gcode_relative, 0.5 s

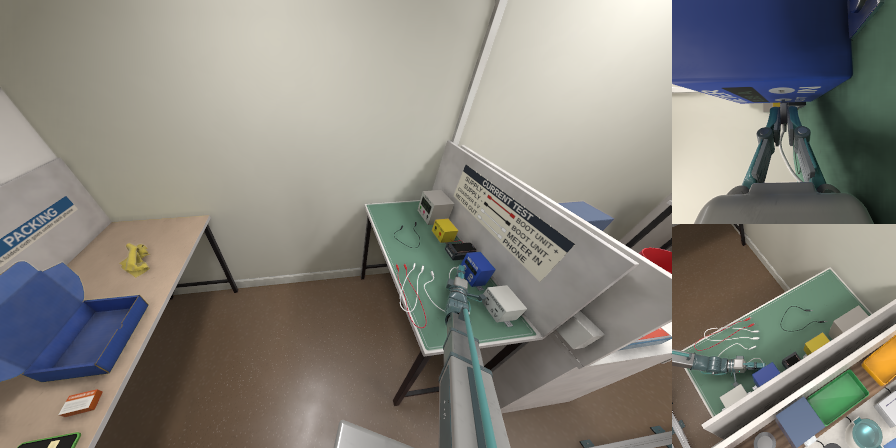R 864 -168 45, 98 -18 0, 0 -1 -100, 8. Base. Camera 36 196 877, 74 23 -63, 29 -96 0

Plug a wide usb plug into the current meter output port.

G91 G1 X0.2 Y-0.9 Z0.0 A0.4 B0.2 C0.2 S0.0
